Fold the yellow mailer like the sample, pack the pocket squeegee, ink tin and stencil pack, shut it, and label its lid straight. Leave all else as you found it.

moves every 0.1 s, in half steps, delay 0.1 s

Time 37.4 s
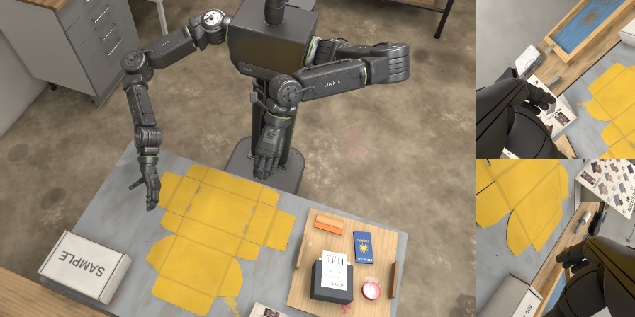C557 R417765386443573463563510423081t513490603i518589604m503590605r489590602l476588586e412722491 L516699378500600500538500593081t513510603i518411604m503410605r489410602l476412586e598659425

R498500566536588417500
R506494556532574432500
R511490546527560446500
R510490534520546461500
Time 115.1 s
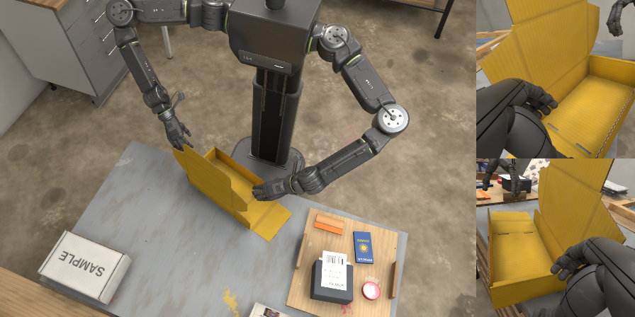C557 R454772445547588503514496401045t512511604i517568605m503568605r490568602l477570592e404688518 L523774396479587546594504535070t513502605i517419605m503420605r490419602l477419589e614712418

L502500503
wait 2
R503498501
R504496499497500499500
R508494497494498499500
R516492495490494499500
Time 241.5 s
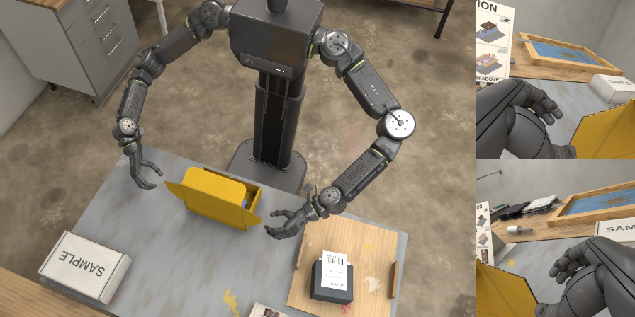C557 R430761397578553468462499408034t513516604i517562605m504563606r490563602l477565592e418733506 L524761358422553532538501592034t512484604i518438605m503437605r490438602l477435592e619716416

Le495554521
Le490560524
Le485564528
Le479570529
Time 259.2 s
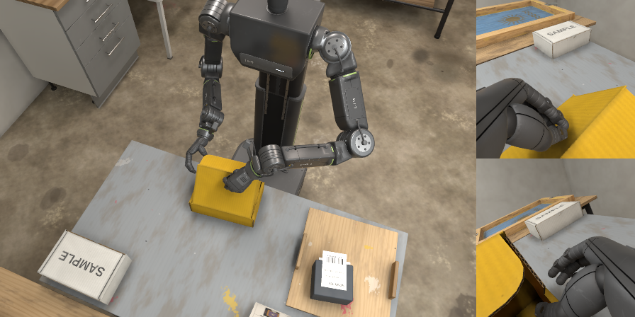C557 R464778419526547416404500471031t513517605i518561605m503561605r489561602l477563592e472766538 L490760397462580547564486575000t513462604i519455606m504457605r490458602l477456592e594736415

R469480571502488506500 L501498504
R473472558504478512500 Lt501491497i499506498m500503499
R488466543506470518500e391450540 Lt501490496
R506464530508464521500e389448523 Lt501492497m500502499r500501499
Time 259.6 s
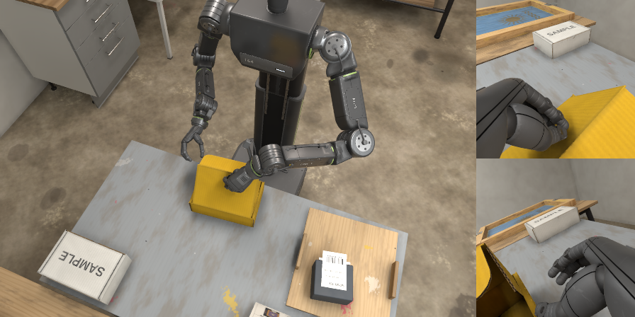C557 R460774429530550419407496463031t513517605i518561605m503561605r489561602l477563592e465762547 L490760397462580547564486575000t512461603i519455606m503457605r490458602l477456592e594736415

R516462523509460523500 Lt501493499i499505498l500504500
R523460518507460524500
R529458514506460525500
R536458506504462527500 Lt501495498i499505498m500501499l500497500
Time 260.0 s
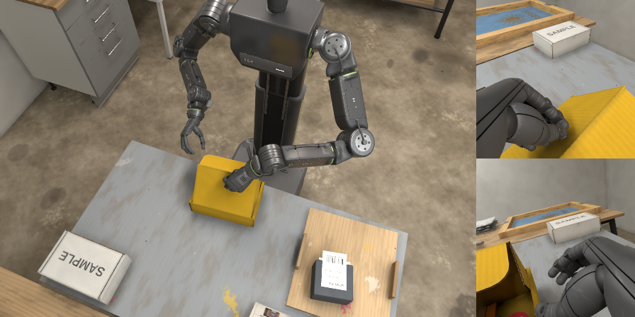C557 R463767433541559430421485440031t513517605i518561605m503561605r489561602l477563592e443751550 L490760397462580547564486575000t512460604i518455606m503457605r490459602l477460592e594736415

R547458494504464529500
R558456481500466532500 Lt501494497i499506498m500502499
R570454470496466532500 Lt502491496i499508497m500503498
R578452464494466533500 Lt501495498i499506498m500502499
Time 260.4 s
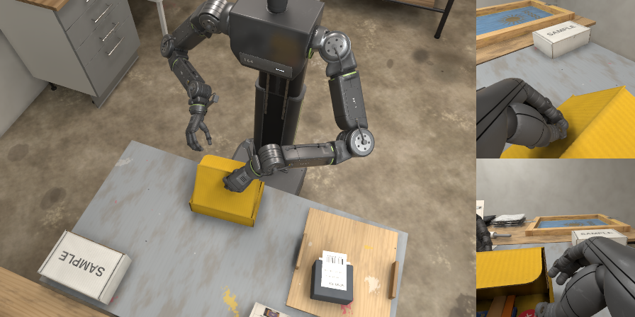C557 R472761431543567440439472426031t513517605i518561605m503561605r489561602l477563592e435749542 L490760397463580547564486575000t512460604i518455606m503457605r490459601l477456592e594736415

R582452459494468533500e489516405
R583464458494472529500e502522403
R582488457496478522500e524532412
R568504464498486514500e533532435
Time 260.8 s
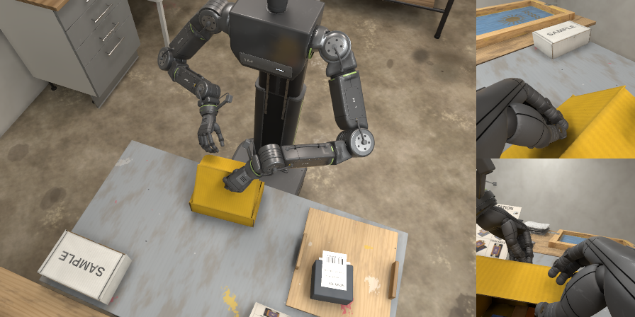C557 R486755424540573444458461418031t513517605i518561605m503561605r489561602l477563592e435753526 L490760397463580547564486575000t512461604i518455606m503457605r490459601l477456592e594736415

R544506479
hold
hold
R501498502
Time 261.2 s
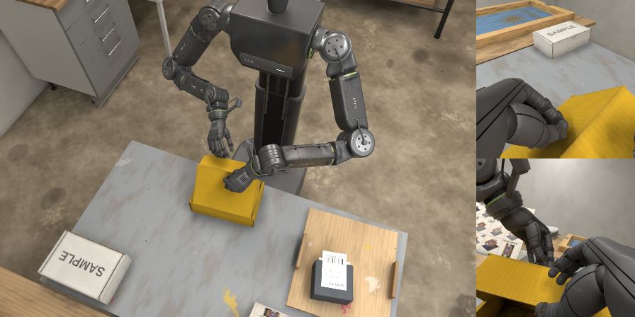C557 R491756421539574445462459417031t513517605i518561605m503561605r489561602l477563592e439756522 L490760397462580547564486575000t512461604i518455606m503457605r490458602l477456592e594735415

hold
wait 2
R500512500500498500500 L502502506
R499526498 L503504508497498500500
R500538497500498500500 L504506512
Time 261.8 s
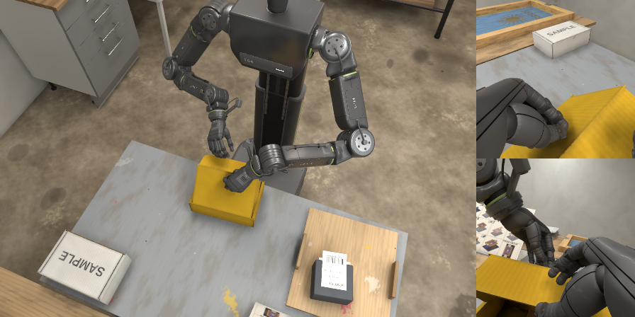C557 R491757420540574446462459417031t513517605i518561605m503561605r489561602l477563592e439756522 L490760397462580547564486575000t512461604i518455606m503457605r490458602l477456592e594736415

R502540499 L505508514496496501500
R501540502 L506512515494496499500
R502542506 L506514518492494499500
R503544508r500501501 L507518520492494499500
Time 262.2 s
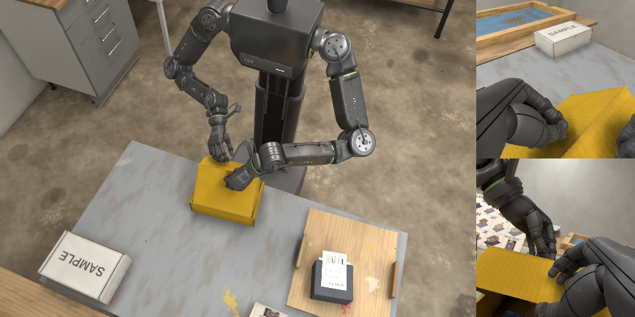C557 R491764420540574446462459417031t513517605i518561605m503561605r489560602l477563592e440757525 L491762399462582543563488577000t512461604i518455606m503457605r490458602l477456592e595737416

R504544509r500502501 L505518521490494500500
R503548508 L506520523487494499500
R502550503500498500500 L506522523487494499500
R501538502 L504518517492494499500
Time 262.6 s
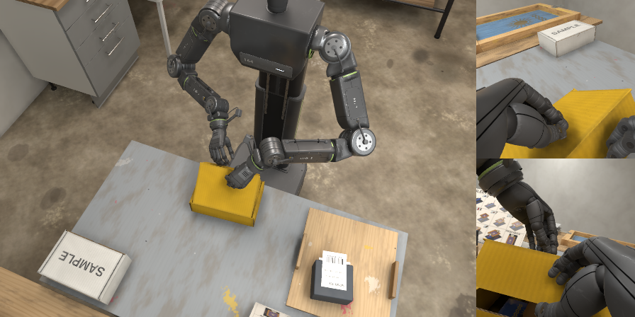C557 R491770421540574446463459417031t513517605i518561605m503561605r490561602l477563592e443758528 L492765402461584538560492580000t512461604i518455606m503457605r490458602l477456592e597739418

Lt501498499i500504499m501501500r500499500
Rr500502500 Lr500500501
Lr500500501
Lr500501500
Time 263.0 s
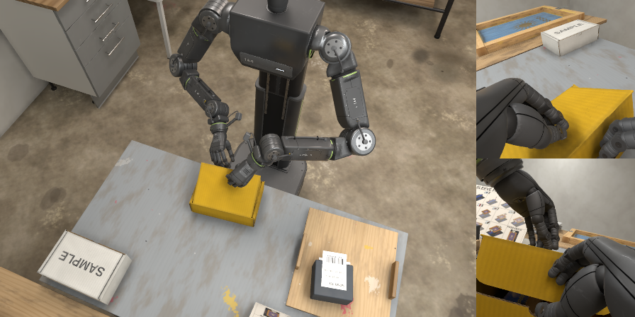C557 R492775421540574446463459417031t513517605i518561605m503560605r490561602l477563592e444758529 L492767403461586533558495581000t512462604i518455606m503457605r490457602l477456592e597740420

Rm500501501 Li499503499
R500500500
R499510498 L502508506496498498500
R498522497500498500500m500501500r500503501e495498496 L504514512490496497500
R499528498m500502500 L504522517488494496500
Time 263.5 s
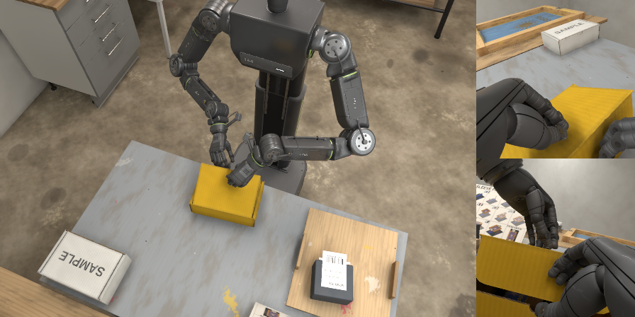C557 R491777421540574446463459416031t513517605i518561605m504560606r490561602l477563592e444758530 L492768404461587531557496582000t512462604i518455606m504457605r489457602l477456592e597741420

R498528501500498500500r499502501 L503524518488494496500
R501522504r499502500 L503526518488496494500i500503499
R502516506 L503524518489498491500
L502518513
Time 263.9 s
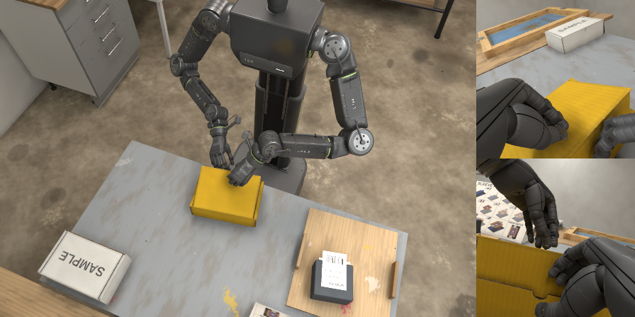C557 R491782422541574446464459416031t513517605i518561605m504560605r489562603l477563592e445759531 L493772406464590524555500583000t512462604i518455606m504457605r489455603l477456592e597744422

R502502503m500504500r500501500 L501510509497498495500
Li500502499r500502499
Lt500497499
hold
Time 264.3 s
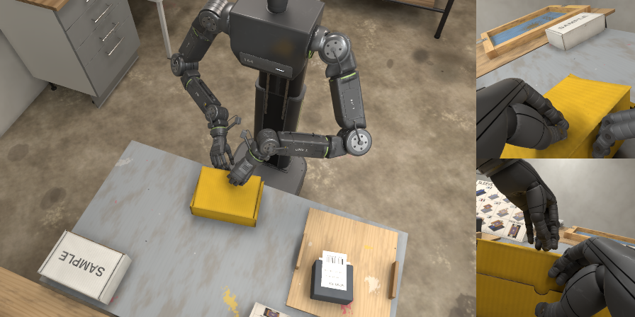C557 R491782422541574446464459416031t513517605i518561605m504560605r489562602l477563592e445759531 L493773406465591522554501584000t512462604i519455606m504457605r489455603l477456592e596744423

hold
R499496513500498500500t500505500i500496500m500498501r500495500l500497500 L499520506495496489500
R497494527t500506500m500497501r500494500l500496500 L497536507489492481500
R477474541i500496500m500496500r500494500l500496500 L497544510485494476500
R454450545t500505500i500496500m500494500r500494500l500495500 L498542511487496478500
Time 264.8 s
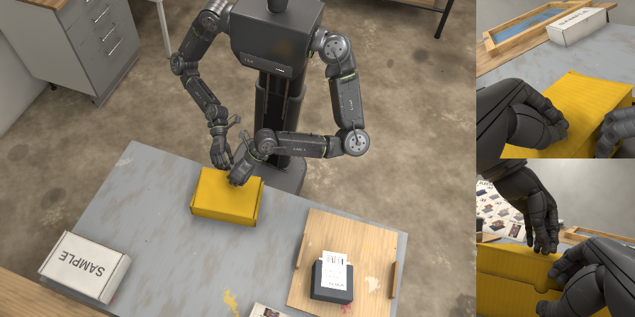C557 R491782425541574447464459416024t513522605i518558605m504558606r489558603l477560592e443757534 L493777407471594517552500585000t512462604i519455606m504457605r489457602l477456592e593746424

R429434538500496503500t500504500i500496500m500495500r500494500l500495500 L500540510489498481500
R415432521503488508500t500504500i500496500m500495500r500494500l500495500 L500538507492498486500
R416446496506478513500t500505500i500496500m500494500r500494500l500494500 L501526504494500492500i499503499
R423462474508470519500t500505500i500496500m500495500r500494500l500494500 L501514502498500497500
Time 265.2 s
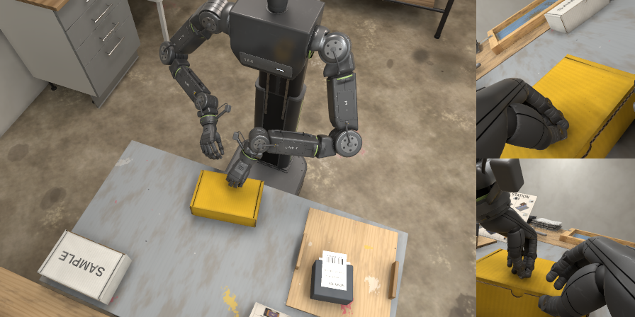C557 R479771430541575449469459414014t513526605i518553605m504552605r489551603l477554592e427743536 L493784408481598511551500586000t512462604i519455606m504457605r489457602l477456592e589748425

R429474459509466520500t500505500i500496500m500495500r500494500l500494500
R433480454511464522500t500505500i500495500m500494500r501494499l500494500
R435482453511462522500t500505500i500495500m500494500l500494500
R438482453509464520500t500505500i500495500
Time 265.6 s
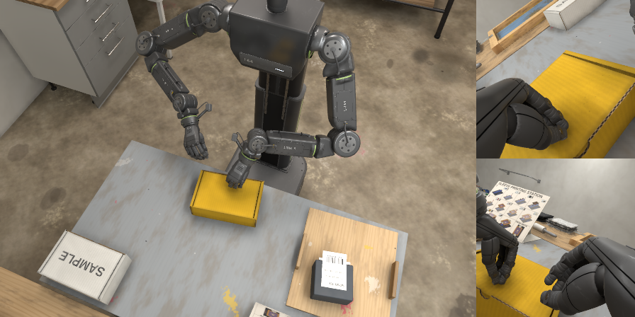C557 R467768424541583462492462408002t513532605i518548605m504545606r490544602l477547592e413726524 L493784408482598510551500586000t512462604i518455606m504458605r489458602l477456592e589748425

R440482457508466519500t500504500i500495500r500499500
R447482459508470519500t500506498i499497499m500498499e471394425
R454484466506476515500t502520491i499490496m500494497
R471488479t503525487i498487494m500493496
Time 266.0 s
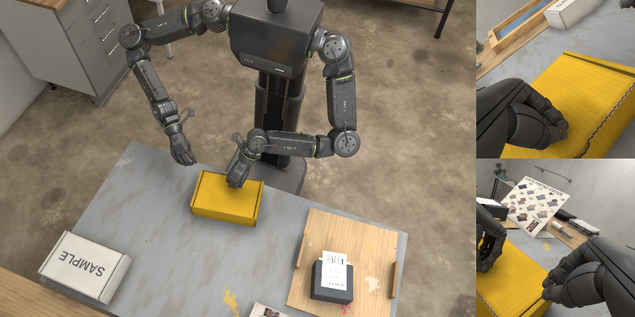C557 R457766417538589475515467407000t513536605i518544605m503542605r490542602l477544592e407708512 L493784408482598510551500586000t512462604i518455606m504458605r489458602l477456592e589748425

R487492489502494506500t503521490i499488495
R499496498t502510496i500493497m501497499
Rt501500500i502497499m501500500
hold
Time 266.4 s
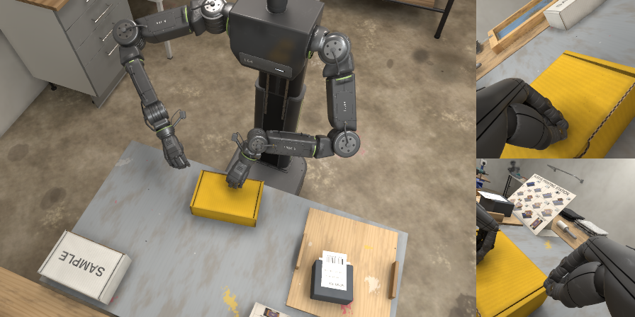C557 R454765415536590477520469407000t512540603i518545606m503541605r490542602l477544592e407704510 L493784408482598510551500586000t512462604i518455606m504458605r489458602l477456592e589748425

Rt500500499
hold
hold
R507498500i500498499 Li500502499
hold
